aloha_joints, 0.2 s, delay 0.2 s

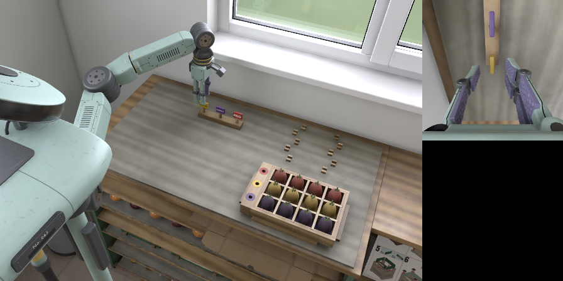R joints -29 105 79 72 79 105 45, 811 -84 112, 0 0 -100, -100 1 0, 44. Torso joints 563. Base. Camera -210 -618 1014, 64 31 -70, 44 -90 0
[-0.513, 1.827, 1.377, 1.260, 1.375, 1.827, 0.778, 0.36, 0.563, 0.000, 0.000, 0.000]

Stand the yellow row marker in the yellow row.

[-0.533, 1.831, 1.455, 1.307, 1.351, 1.746, 0.768, 0.25, 0.561, 0.000, 0.000, 0.000]
